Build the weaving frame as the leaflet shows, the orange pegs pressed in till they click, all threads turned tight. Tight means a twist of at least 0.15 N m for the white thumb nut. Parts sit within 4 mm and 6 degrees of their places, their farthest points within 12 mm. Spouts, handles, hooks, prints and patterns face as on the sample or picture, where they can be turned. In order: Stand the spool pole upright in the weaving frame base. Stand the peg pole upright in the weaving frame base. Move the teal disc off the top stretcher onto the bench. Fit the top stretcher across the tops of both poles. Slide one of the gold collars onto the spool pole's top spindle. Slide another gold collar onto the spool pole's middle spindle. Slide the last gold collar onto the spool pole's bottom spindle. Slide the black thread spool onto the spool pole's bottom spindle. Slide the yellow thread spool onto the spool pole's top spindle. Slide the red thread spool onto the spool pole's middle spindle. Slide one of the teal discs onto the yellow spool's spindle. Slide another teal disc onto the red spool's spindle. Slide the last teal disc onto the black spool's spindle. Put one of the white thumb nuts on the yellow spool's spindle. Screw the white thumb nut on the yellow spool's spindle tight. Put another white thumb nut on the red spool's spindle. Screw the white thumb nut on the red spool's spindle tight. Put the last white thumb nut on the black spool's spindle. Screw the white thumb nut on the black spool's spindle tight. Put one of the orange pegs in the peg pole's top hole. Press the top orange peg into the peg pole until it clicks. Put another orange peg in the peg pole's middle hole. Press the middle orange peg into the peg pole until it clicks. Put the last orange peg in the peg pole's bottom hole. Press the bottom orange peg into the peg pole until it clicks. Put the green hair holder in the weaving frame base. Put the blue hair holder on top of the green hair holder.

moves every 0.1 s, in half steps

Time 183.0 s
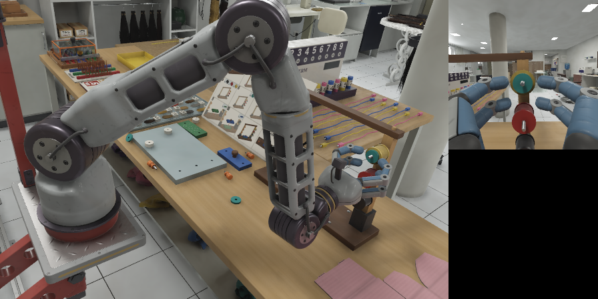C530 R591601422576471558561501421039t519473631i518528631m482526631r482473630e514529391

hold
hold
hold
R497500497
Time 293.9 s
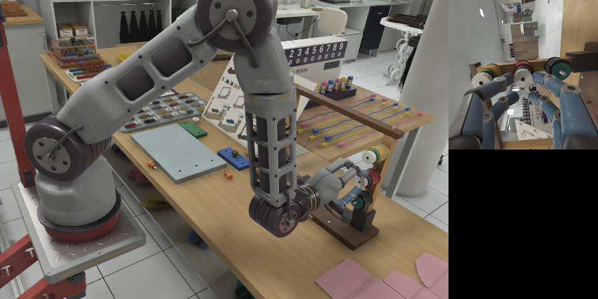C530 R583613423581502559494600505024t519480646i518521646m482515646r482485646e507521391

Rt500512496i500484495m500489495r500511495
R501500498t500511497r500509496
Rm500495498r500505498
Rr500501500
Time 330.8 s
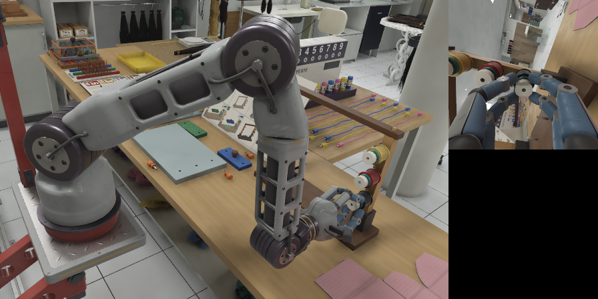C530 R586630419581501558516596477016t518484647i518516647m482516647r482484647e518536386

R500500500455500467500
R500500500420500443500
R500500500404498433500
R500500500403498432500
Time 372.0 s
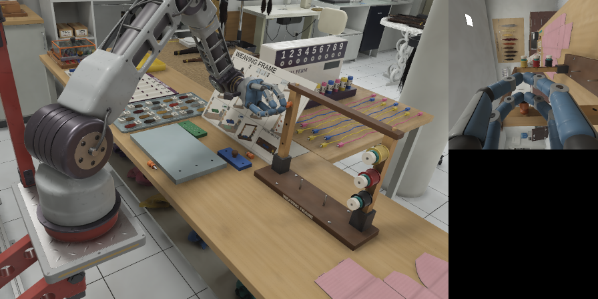C530 R545598481560500420499600499000t519494646i518506647m482507646r482495646e475527479

R492500494
R490500494
R490500494
Ri500496497
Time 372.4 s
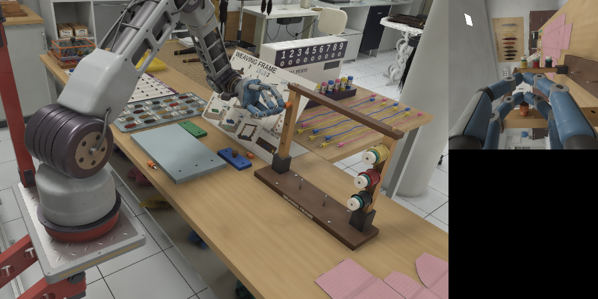C530 R543598480560500420500600500000t519494646i518506647m482507646r482495646e474525478

hold
Rt500502498i500496498
hold
Rt500502499m500497499
R496500500t500499500i500500499m500501499r500500499
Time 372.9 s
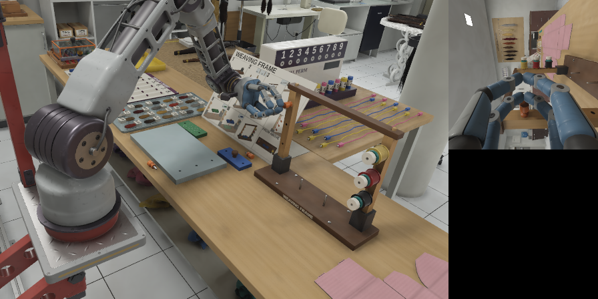C530 R543598480560500420500600500000t519493646i518506646m482507646r482495646e474525478

R490502503501500503500t500493500i500507500m500507500r500492500
R479504504501500513500t500489501i500512501m500511501r500487501
R472506506500500526500m500510501
R471512508503500540500m500506501
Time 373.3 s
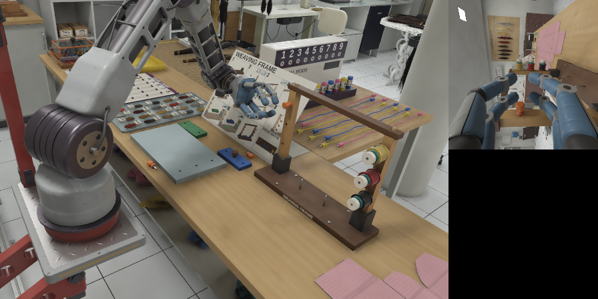C530 R538599481560508420486599500018t518483647i518517647m482517647r482483647e471523477

R475518507504500554500i500502500m500502500r500498500
R477520508507498561500
R481524509509494562500m500499500
R485526511510490560500t500501500i500499500
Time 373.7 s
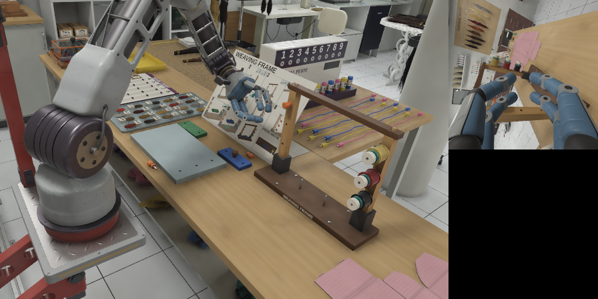C530 R533605483552537423445584503019t518482647i518518647m482518647r482482647e467516473

R488528514513488559500r500501500
R489530515514484560500m500499500
R493532517515480558500
R495534522518478555500
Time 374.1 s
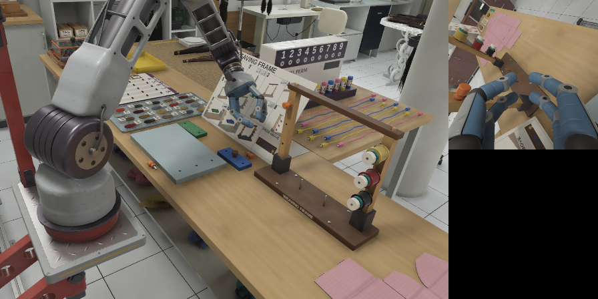C530 R530613486539564434415552501018t518483647i518517647m482517647r482483647e467512467

R499538523521476554500
R500542526522472552500
R503546529523468548500
R506548533527464546500
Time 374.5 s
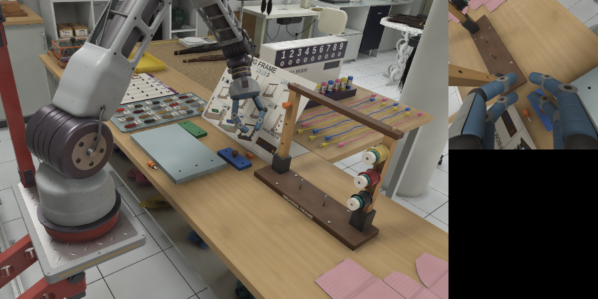C530 R530623493523585453403519486018t518483647i518517647m482517647r482483647e471511463

R511552537530462543500
R517558544532460537500
R520564547533458531500
R522564546531458524500
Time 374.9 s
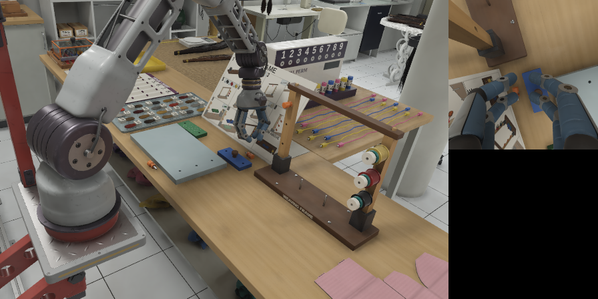C530 R533636503509597478408500460018t518483647i518517647m482517647r482483647e478514462

R523558544530462517500
R517540533522474509500
R510522517511484505500
R504510506506492502500
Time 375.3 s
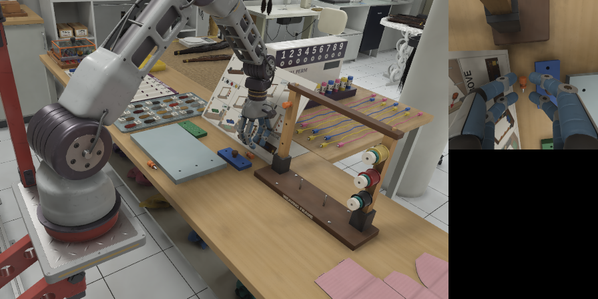C530 R536643510505600492417500444018t518483647i518517647m482517647r482483647e483518463

hold
hold
hold
R500508500
R500520500500502500500
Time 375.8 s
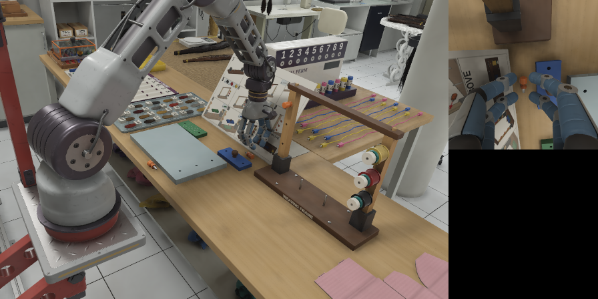C530 R536644510505600493417500444018t518483647i518517647m482517647r482483647e484519463

R503538499
R503548499498502499500
R501548498
R500536500
